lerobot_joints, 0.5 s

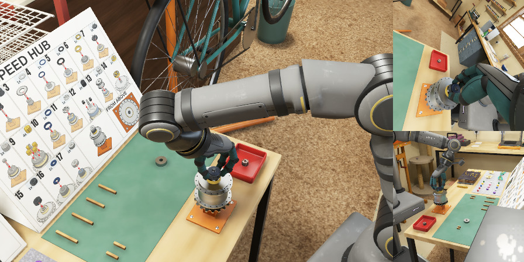R joints -20 17 19 93 -25 102 148, 375 139 123, 0 1 -100, -29 -96 -1, 18, tips 12 23 104, 21 54 106, 4 54 105. Torso joints 440. Camera 14 538 722, 53 -51 -68, -69 -72 1
{"j1.pos": -20.3, "j2.pos": 17.3, "j3.pos": 18.8, "j4.pos": 92.5, "j5.pos": -25.3, "j6.pos": 102.3, "j7.pos": 148.1, "grip.pos": 23, "thumb_x.pos": 12.1, "thumb_y.pos": 23.4, "thumb_z.pos": 104.2, "index_x.pos": 20.7, "index_y.pos": 54.3, "index_z.pos": 105.7, "middle_x.pos": 4.4, "middle_y.pos": 54.1, "middle_z.pos": 104.7, "t1.pos": 440.3}

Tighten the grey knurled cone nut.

{"j1.pos": -20.9, "j2.pos": 14.9, "j3.pos": 19.6, "j4.pos": 95.7, "j5.pos": -28.7, "j6.pos": 99.2, "j7.pos": 141.4, "grip.pos": 32, "thumb_x.pos": 11.6, "thumb_y.pos": 18.7, "thumb_z.pos": 104.4, "index_x.pos": 21.1, "index_y.pos": 59.0, "index_z.pos": 105.9, "middle_x.pos": 4.4, "middle_y.pos": 59.1, "middle_z.pos": 105.0, "t1.pos": 440.3}
